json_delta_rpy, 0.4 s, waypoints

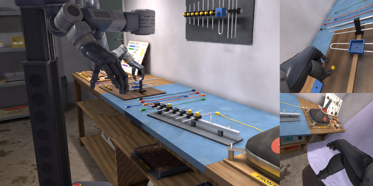R 291 -459 264, 0 0 -100, 94 -34 0, 96, tips 15 -12 123, 21 106 124, 4 106 125, -13 107 122, -28 104 102. L 278 638 63, 5 -2 -100, -98 21 -5, 14, tips 15 -26 124, 15 -67 126, 7 -43 74, -10 -40 66, -22 -39 59. Base. Camera 464 -1270 452, -9 97 -24, 100 9 -4

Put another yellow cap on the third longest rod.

{"right": {"position": {"x": 0.0, "y": -0.3, "z": -0.2}}, "left": {"position": {"x": 0.8, "y": -1.8, "z": -37.6}, "rotation": {"roll": 0.4, "pitch": 0.0, "yaw": 0.1}, "thumb": {"thumb_x": 0.1, "thumb_y": 0.6, "thumb_z": 0.0}, "index": {"index_x": -0.1, "index_y": -0.1, "index_z": -0.1}, "middle": {"middle_x": -0.1, "middle_y": -0.1, "middle_z": 0.2}, "ring": {"ring_x": -0.1, "ring_y": -0.2, "ring_z": -0.2}, "little": {"little_x": 0.0, "little_y": 0.0, "little_z": 0.2}}}
